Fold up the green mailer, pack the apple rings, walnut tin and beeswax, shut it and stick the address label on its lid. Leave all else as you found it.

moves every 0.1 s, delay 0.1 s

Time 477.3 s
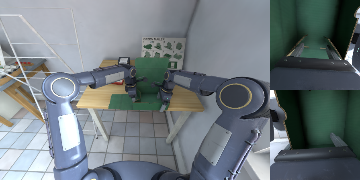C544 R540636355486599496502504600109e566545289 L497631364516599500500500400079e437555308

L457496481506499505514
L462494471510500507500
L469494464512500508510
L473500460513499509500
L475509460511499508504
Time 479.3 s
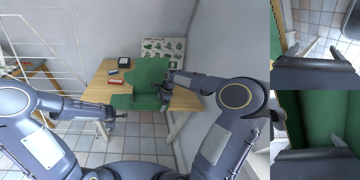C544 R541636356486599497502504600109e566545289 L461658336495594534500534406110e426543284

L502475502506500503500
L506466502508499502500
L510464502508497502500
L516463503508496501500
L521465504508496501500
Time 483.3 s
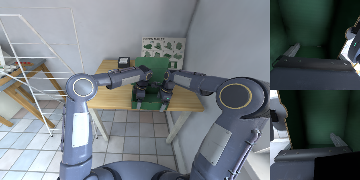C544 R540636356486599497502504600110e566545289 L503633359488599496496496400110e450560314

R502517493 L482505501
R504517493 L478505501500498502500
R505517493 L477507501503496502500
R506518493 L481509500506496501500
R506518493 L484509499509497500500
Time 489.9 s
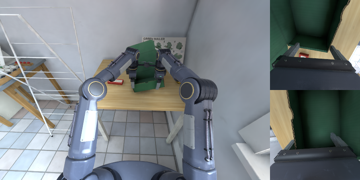C544 R539620393498599510504490599110e553562310 L495619396501599513496514401110e454571322

R509468460504499506500 L485474464
R513482454501498509468 L477486459497501500492
R517491450500498511500 L471496456496502501500
R517495450500499511460 L469500456496503501496
R518495449500499511466 L468501456496503501500e465482469
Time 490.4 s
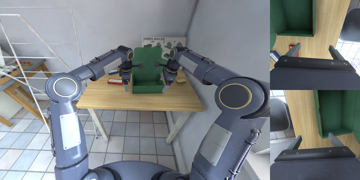C544 R545609372485598515504486599089e565546288 L484612377501599511494511401098e439556309

R518495449500498511466 L469501456496502501496
R517495450500498510500 L469501457497502501500
R516495453500499510487 L469501457497502501496
R513495461500499508500 L468501456496502501500
R510497471500499506500 L469501456496503501496
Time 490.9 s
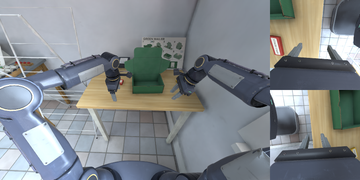C544 R554606347467593516505485599040e576539262 L468613355500600505490505401090e423547291

R505499484 L470501457497503501500
L471501460497502501500
R500500499 L476501468497501501500
L483501476498501501500
L491500486
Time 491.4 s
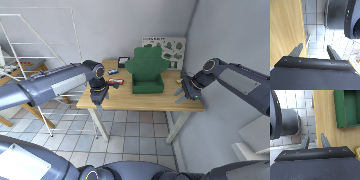C544 R556606341463592515505486599040e578539255 L454613336499600501487500401086e418541269

L497500495499501500497
L499500499499500500497
hold
hold
R500499499500500501500 L500499499500500500497
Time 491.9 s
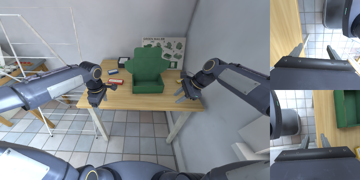C544 R556606341463592515505486599040e578539255 L452614333498600499486499401083e418540265

hold
R500500499500500500500
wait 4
L500500499
R501499499
L499499498
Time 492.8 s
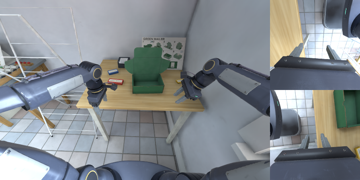C544 R556606341463592515505486599040e578539255 L452614333498600499486499401083e418540265

hold
hold
hold
R500499499
R500495499e499495501 L500495499e499496501
R500487499e499487501 L500488499e499488501
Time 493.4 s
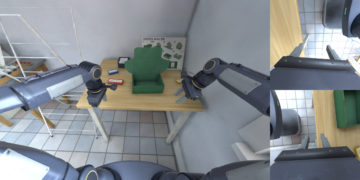C544 R556606341463592515505486599040e578539255 L452613333498600499486499401083e418540265

R499479499e499480500 L500480500e500480500
R500474499e500478500 L500474499e500478499
R499473499e500478500 L500472499e500478499
R500475499e500479500 L500475499e500479499
R500478499e500479501 L500479499e500479500
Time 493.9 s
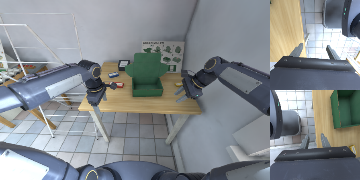C544 R556604341463592515505486599040e577540255 L452612333498600499486499401083e418541265

R500479499e500479501 L500479499e500479500
R499480499e500478501 L500480499e500479501
R500485499e500479502 L500485499e499479502
R500492499e500487502 L500493499
hold
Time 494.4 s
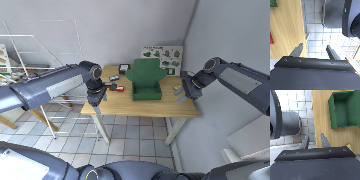C544 R556606341463592515505486599040e577540255 L452613333498600499486499401083e418541265

hold
hold
hold
hold
B507499500
B519498500
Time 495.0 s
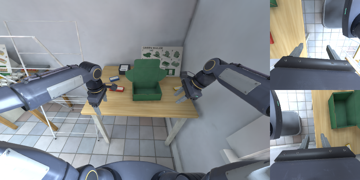C544 R556606341463592515505486599040e577539255 L452614333498600499486499401083e418540265

R500501501 L500500502 B533498500
B545497500
B554496500
B560495500
B563495499
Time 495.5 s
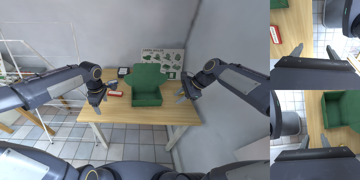C544 R556606341463592515505486599040e578539255 L452614333498600499486499401083e418540266

B563495499
B561495500
B555496500
B545497500
B532498500
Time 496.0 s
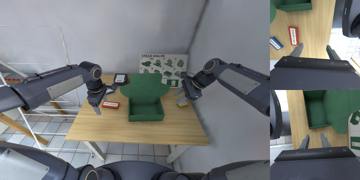C544 R556606341463592515505486599040e577538254 L452614333498600499486499401083e418540265

B518498500
hold
hold
hold
hold
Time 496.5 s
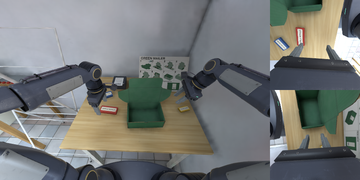C544 R556606341463592515505486599040e577538254 L452613333498600499486499401083e418540265

hold
hold
hold
L499508508
L497517518
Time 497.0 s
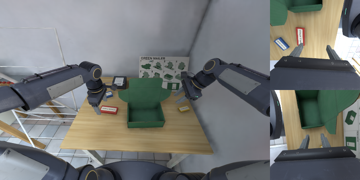C544 R556606341463592515505486599040e577539255 L452614333498600499486499401083e418540265

L496527528500500499500
L495533534
L495538538501500499500
L495538537
L495541531
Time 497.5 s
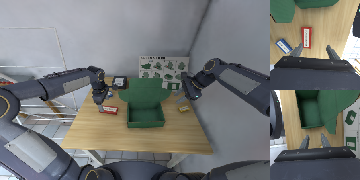C544 R556606341463592515505486599040e577539255 L450628348499600499486499401083e416546282

L497544522
L498545511
L499544503
L500534499
L500524498
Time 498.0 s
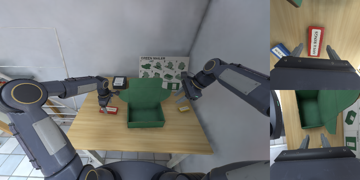C544 R556606341463592515505486599040e577538255 L449651358500600499486499401083e415555298

L500511499
L500503499
hold
L500499499500500500462
hold
hold
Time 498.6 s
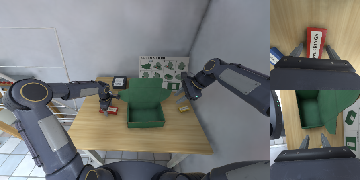C544 R556606341463592515505486599040e577538255 L449658358500600500486500401083e415557301

hold
hold
hold
hold
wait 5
L500487499
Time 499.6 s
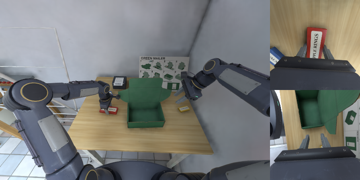C544 R556606341463592515505486599040e577538255 L449658358500600500486500401054e415557301

L500474499
L500460499
L501452497500499500500
L506452489500495500500
L512461479500489500500
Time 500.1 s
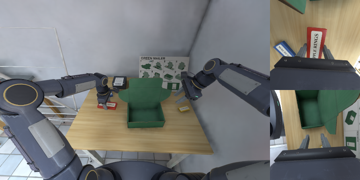C544 R556606341463592515505486599040e577539255 L450640357500600500488500401054e416552294

L518475467500480500500
L523487461500474500500
L529494461500471500500
L534497467500470499500
L539498478499470499500
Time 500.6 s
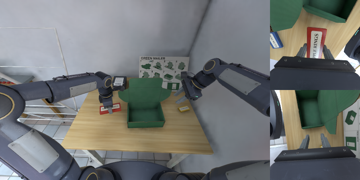C544 R556606341463592515505486599040e577539255 L461631341499600501528501404054e420544281

L543499488499471499500
L549500497500471500500
L551500503500471500500e524506529
L553501506500470499500
L553501507500470499500
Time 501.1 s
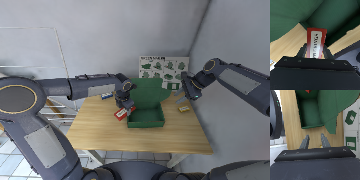C544 R556606341463592515505486599040e577539255 L486631337499600500573500432054e429544288

L554501507501470500500
L554500507501470500500
L554500507500470499500
L553502507500470499500
L544510506501475499500
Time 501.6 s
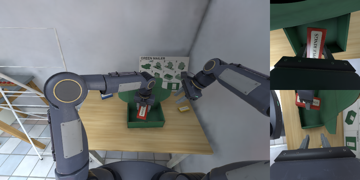C544 R556606341463592515505486599040e577539255 L514632341500600499598500480054e450548300

L533520504501482499500
L518534502500489499500
L506543501500496500500
L499541500
L498531499e503511511
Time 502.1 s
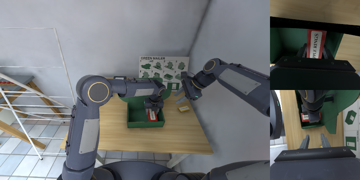C544 R556606341463592515505486599040e577538255 L526647343499600500600501503054e465555306

L498523499
L499518499
L499509499
hold
hold
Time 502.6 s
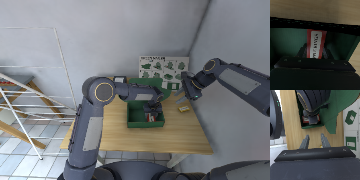C544 R556606341463592515505486599040e577539255 L526657343500600500600500502054e467559310

hold
hold
hold
L499499500
hold
hold
hold
L499499499500500500518
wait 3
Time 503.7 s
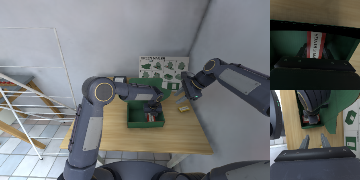C544 R556606341463592515505486599040e577539255 L526657343500600500600500502061e467559310

hold
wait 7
L499494499
L499485499
L499473498
L499465496
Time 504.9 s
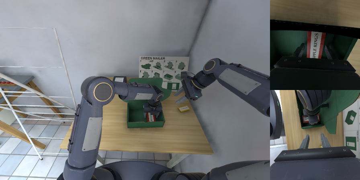C544 R556606341463592515505486599040e577539255 L526654343500600500600500503072e466558309

L498457494
L495451493
L482459492500504500500
L463477493500509500500
L447492494500513500500
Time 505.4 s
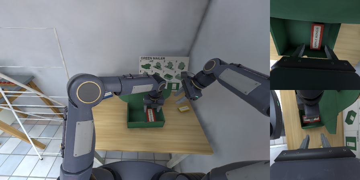C544 R556606341463592515505486599040e577539255 L523633341500600500600500500072e459550302

L444499494500513500500
L443500494500513500500
L444501494500513500500
L444501494500513500500
L444500493500513501500
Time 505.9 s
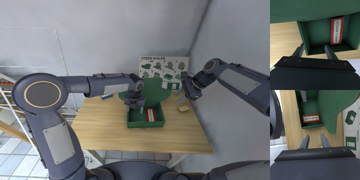C544 R556606341463592515505486599040e577539255 L495632338501600500597500477072e438544292

L444500493500513501500
L444500494500513501500
L444501497499514500500
L445501502499515500500
L450501513500515501503
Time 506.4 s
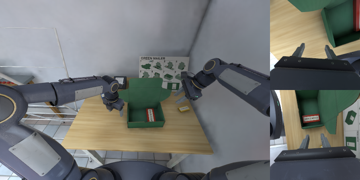C544 R556606341463592515505486599040e577539255 L466632336501600500589500454072e424541278

L457501527500516501500
L468501541500516501505
L478501550500515500500e495517537
L486501553501514500508e496520541
L488501553501513500500
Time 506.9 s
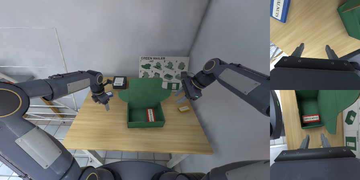C544 R556606341463592515505486599040e577539255 L446633352500600499573499431077e420545284

L489501553501513501500
L489502554501513501500
L489501554501513500505
L489501553501513500500
L490501547501511500500
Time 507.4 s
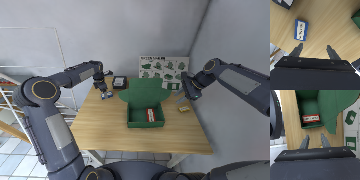C544 R556606341463592515505486599040e577539255 L440634380500600500554499416085e421559306

L493501538501509501500
L496499524501506501500
L499499510
hold
L500499499500500500500
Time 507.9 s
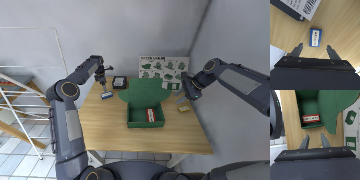C544 R556606341463592515505486599040e577538254 L436635397500600500542500409085e426572319

hold
hold
hold
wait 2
L501499498
hold
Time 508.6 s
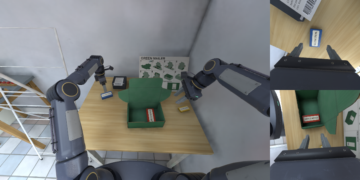C544 R556606341463592515505486599040e577538254 L436635397500600500542500409085e426572319

hold
hold
L501508499
L501518499
L501530499
L502536499
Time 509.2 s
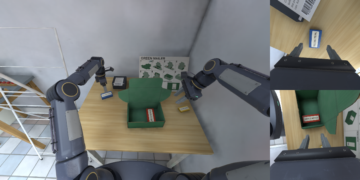C544 R556606341463592515505486599040e577539255 L437638397500600500542500409085e425572319

L502537499
L500532499
L499524499
L500517499
L501507499501501500500
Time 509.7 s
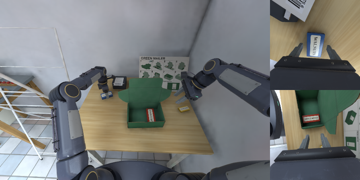C544 R556606341463592515505486599040e577538254 L437655397500600500542500409085e424577322

L500502499
hold
L500499499500500500462
hold
hold
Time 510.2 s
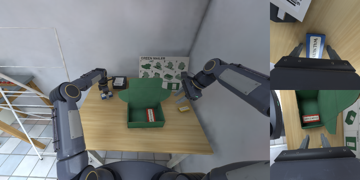C544 R556606341463592515505486599040e577538254 L437658397500600500541500409085e424578322

hold
hold
hold
hold
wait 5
L500487499
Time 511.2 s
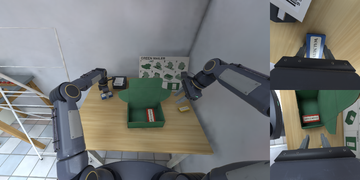C544 R556606341463592515505486599040e577538254 L437658397500600500541500409057e424578322

L500473499
L500457499
L501449495500499500500
L504451482500495500500
L507462466500490500500e492468472
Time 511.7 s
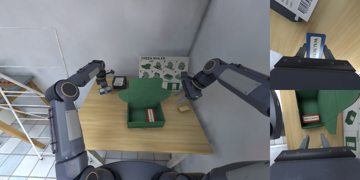C544 R556606341463592515505486599040e577538254 L438640395500600501543501410057e425572319

L509477454500487500500
L510490446499485500500
L512497442499484499500
L512497443499484499500
L511497443500484500500
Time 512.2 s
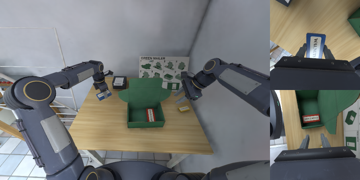C544 R556606341463592515505486599040e577539255 L443631370500600501564500423057e420554300

L512498443500483500500
L514498443499483500500
L517498446499483499500
L528498456499482499500
L540499468499480500500
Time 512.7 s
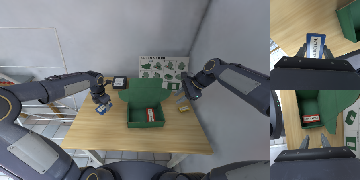C544 R556606341463592515505486599040e577539255 L450631342500600501584500446057e420542278

L550500485499480500500
L555500498500482500500
L557500506500484500500
L557501508500484499500
L556501509501484499500
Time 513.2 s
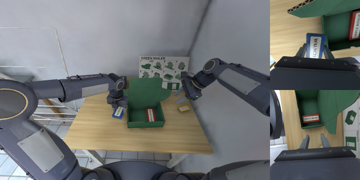C544 R556606341463592515505486599040e577539255 L477631338499600500597501476057e428542283

L553502509501484499500
L551508508500485500500
L542517506500488500500
L526532504501492499500e522513523
L509542501501497499500e511513520
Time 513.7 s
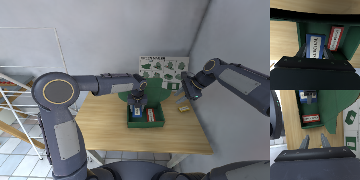C544 R556606341463592515505486599040e577539255 L503636342499600500600501501057e445546297

L499542499
L498535499
L499525500
L499518499
L499510499
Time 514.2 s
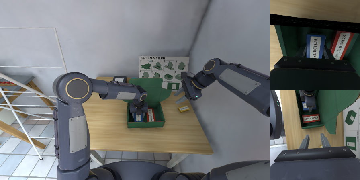C544 R556606341463592515505486599040e577539255 L504655342500600500600500502057e450552305

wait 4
L499499500
hold
hold
hold
R503502501499508499500 L499500499500500500517
R507505504498516499500
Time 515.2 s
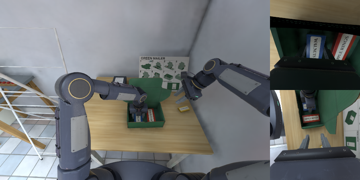C544 R556606341463592515506486599040e577539255 L504657343500600500600500502057e450553306

R510508506497523498500
R512509507496527498500
R513509508496530498500
R514509508496530498500
R513510507496529497500
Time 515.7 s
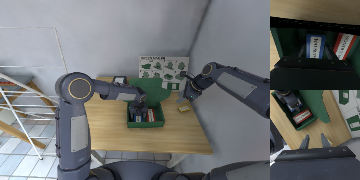C544 R562611345475594524549491587040e577538254 L503657342500600500600500502074e450553306

R513510506496529497500 L500498499
R513510506496530497500 L500490499
R514509506496530498500 L500480499
R513509506496530498500 L499469498
R514509506496529498500 L499462496
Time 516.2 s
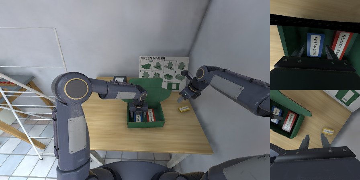C544 R570616349492597525586494551040e576538258 L503652342500600500600500502074e450552305

R513510506496529497500 L498454494
R513510506496530498504 L497451493500502500496
R513510505497530500500 L491459495503511499500
R512509505497530502509 L485473497505521498491
R511509505497530503500 L480481499507526497500
